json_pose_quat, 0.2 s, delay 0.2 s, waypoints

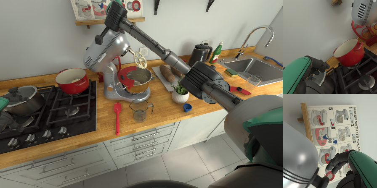R 700 -161 1391, 64 -57 -51, 76 39 52, 56, tips 15 11 124, 23 82 125, 7 82 125, -10 40 66, -22 39 60. L 479 305 1165, 43 -5 -90, -90 8 -43, 96, tips 15 12 123, 21 -106 124, 4 -106 125, -13 -107 122, -28 -104 102. Base. Head -21 43. Camera 78 -29 1512, 68 -25 -69, -35 -94 0
{"right": {"position": [0.700, -0.161, 1.391], "rotation": [0.495, 0.554, 0.669, -0.019], "gripper": 0.056, "thumb": [0.015, 0.011, 0.124], "index": [0.023, 0.082, 0.125], "middle": [0.007, 0.082, 0.125], "ring": [-0.010, 0.040, 0.066], "little": [-0.022, 0.039, 0.060]}, "left": {"position": [0.479, 0.305, 1.165], "rotation": [0.145, -0.658, 0.721, -0.164], "gripper": 0.096, "thumb": [0.015, 0.012, 0.123], "index": [0.021, -0.106, 0.124], "middle": [0.004, -0.106, 0.125], "ring": [-0.013, -0.107, 0.122], "little": [-0.028, -0.104, 0.102]}, "base": [0.000, 0.000, 0.000], "head": [-0.358, 0.758]}

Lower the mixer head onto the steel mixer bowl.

{"right": {"position": [0.714, -0.174, 1.379], "rotation": [0.496, 0.553, 0.669, -0.019], "gripper": 0.055, "little": [-0.021, 0.039, 0.060]}}
